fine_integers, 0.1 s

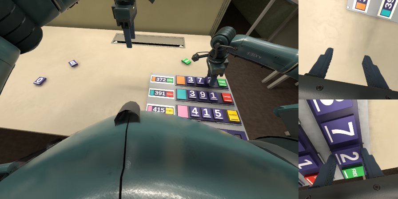R 428 -377 41, -6 -25 -97, 97 -25 1, 48. L 549 1 207, 0 0 -100, -97 26 -1, 58. Base. Head -8 58. Camera 98 -10 448, 53 -8 -85, -14 -99 0
42847,-37664,4107,23440,18077,-2980,4770,54907,120,20687,-19078,24926,-70,5756,0,0,0,-1444,10074

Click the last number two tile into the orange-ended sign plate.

42845,-37664,3608,23439,18072,-2969,3790,54890,98,20706,-19079,24926,-69,5756,-3,-7,3,-1441,10074
